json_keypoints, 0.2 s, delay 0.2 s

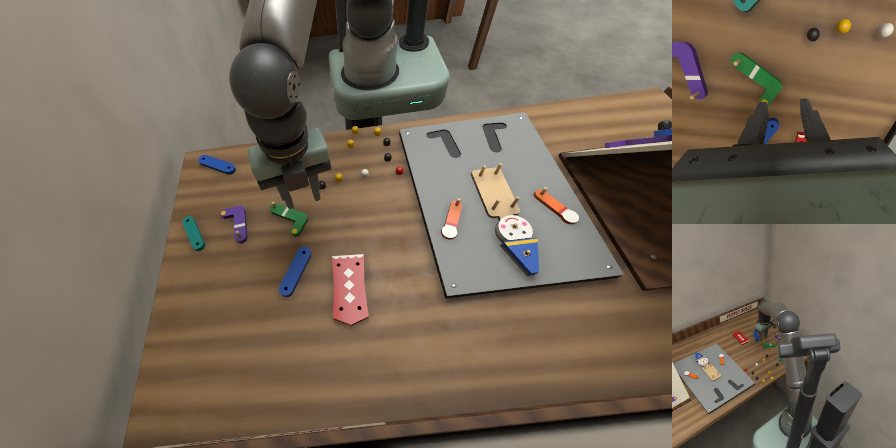R 530 -195 82, 0 0 -100, -20 98 0, 38. Camera 853 -127 517, -51 -3 -86, 10 99 -9
{"arm": {"points": [529.7, -195.0, 202.4, 535.2, -222.9, 82.2, 523.8, -166.2, 82.5]}}

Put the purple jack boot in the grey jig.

{"arm": {"points": [519.3, -302.1, 199.0, 523.2, -331.1, 79.0, 515.6, -273.7, 78.9]}}
